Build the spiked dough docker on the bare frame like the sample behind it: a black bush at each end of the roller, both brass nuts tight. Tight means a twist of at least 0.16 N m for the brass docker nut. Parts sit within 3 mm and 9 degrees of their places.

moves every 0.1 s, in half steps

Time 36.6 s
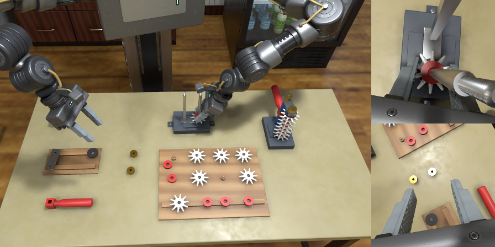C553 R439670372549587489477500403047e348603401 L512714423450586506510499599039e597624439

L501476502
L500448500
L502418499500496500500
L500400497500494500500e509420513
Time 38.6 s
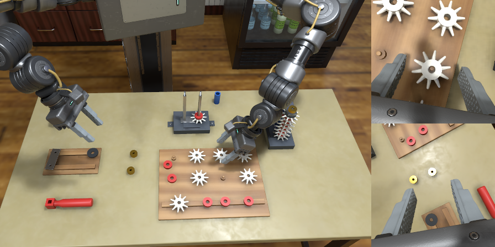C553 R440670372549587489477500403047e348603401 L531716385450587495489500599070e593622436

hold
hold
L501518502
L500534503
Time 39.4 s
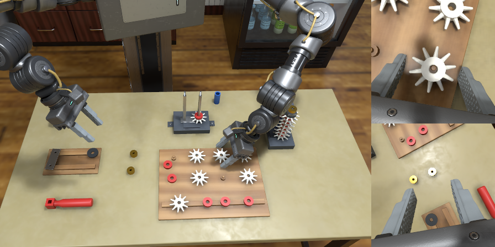C553 R440670372549587489477500403047e348603401 L531723385450587494489500599070e592627436

hold
hold
L500498500500500500460
L500498500500500500460
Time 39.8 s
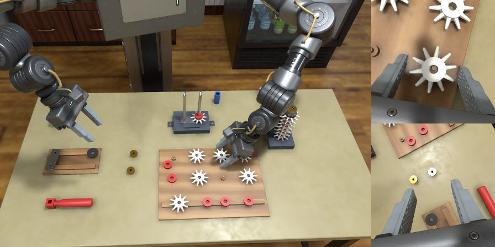C553 R439670372549587489477500403047e348603401 L531723385450587494489500599060e592628435

L500500500500500500460
L498500501500500500490
L498500501500500500490
L500500500500500500490
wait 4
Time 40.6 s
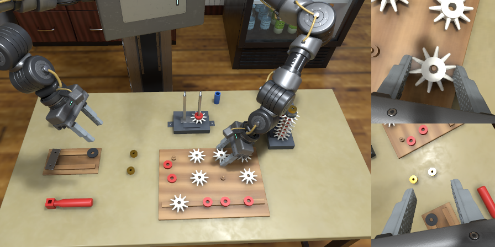C553 R439670372549587489477500403047e348603401 L531723385450587494489500599056e592628435

L501476502
L501450502
L498416501
L496400508
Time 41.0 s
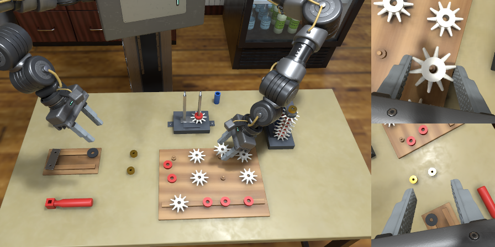C553 R440670372549587489477500403047e348603401 L531711385450587494489501599056e594622437

L489392523501502502500
L480398541503504500500e522430524
L470410561503506500500e517438524
L464420573500506500500e521446529
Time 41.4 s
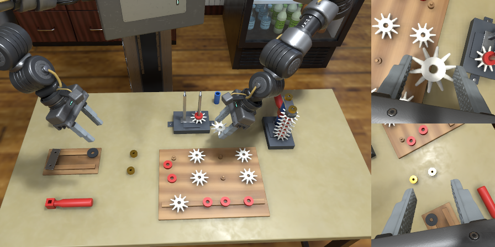C553 R440670372549587489477500403047e348603401 L526692395450587496491500600056e598608441

L459434583500506500500e518456529
L455440589501506502500e517458527
L453448593501506502500e510468520
L455456591501506502500e507470517
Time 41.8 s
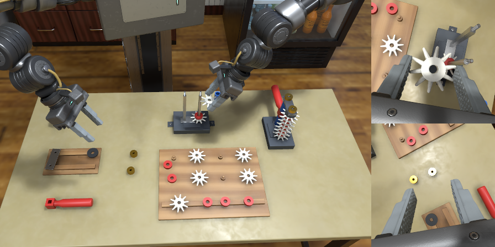C553 R439670372549587489477500403047e348603401 L518680412450587497495501600056e602600447

L461480580e499488506
L470502561503504500500
L483514534
L494514512
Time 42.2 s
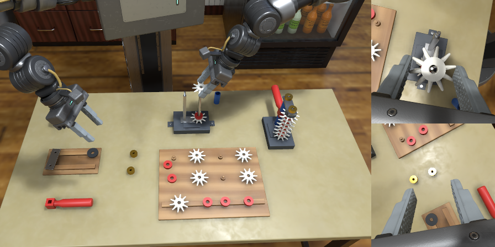C553 R439670372549587489477500403047e348603401 L513680423450586499497499600056e602599447

L498510501500500500500
hold
L500500500
hold
hold
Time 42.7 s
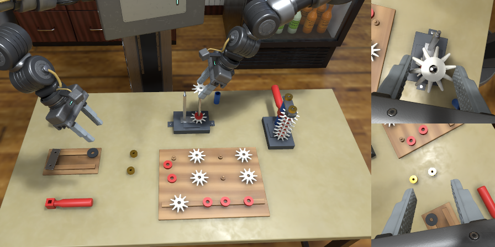C553 R439670372549587489477500403047e348603401 L513681423450587499497500600056e602600447

L500510500
L500522500
L500540500
L500552500
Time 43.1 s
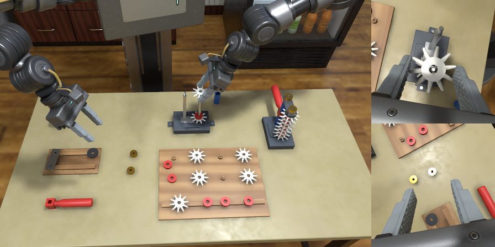C553 R439670372549587489477500403047e348603401 L513686423450587499497500600056e602603446

L501564502
L501574502
L500582500e496560488
L500586500e493560487
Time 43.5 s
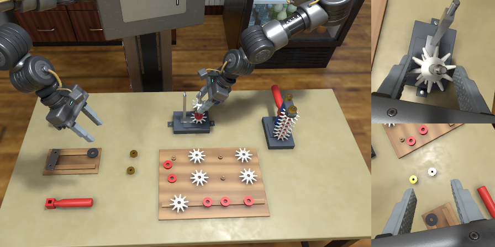C553 R440670372549587489477500403047e348603401 L513702423450586499497499600056e601614443

L500578500
L501564502
L501540502
L501520502500500500515
